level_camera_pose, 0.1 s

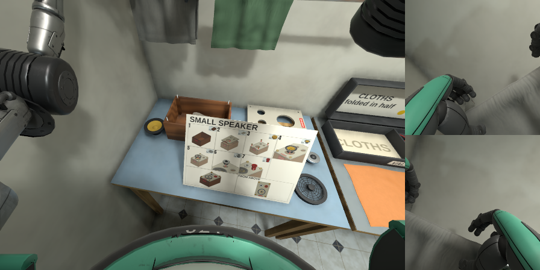R -44 79 638, -20 76 62, 14 -60 79, 52, tips 15 13 124, 24 80 126, 6 80 125, -10 40 66, -22 39 60. L -211 72 668, 11 87 48, -14 49 -86, 52, tips 15 -14 124, 21 -80 126, 4 -80 125, -12 -81 121, -28 -83 109. Base. Head 0 50. Camera 624, 0 78 62, 100 0 0
R489520410480576562514440579052t500500500i500500500m500500500r500500500l500500500 L447518417511587548486549414052t500500500i500500500m500500500r500500500l500500500 B500500500 E500500

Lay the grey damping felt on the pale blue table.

R488522411481576562513439578052 L448521418511587548486549414052l500501500
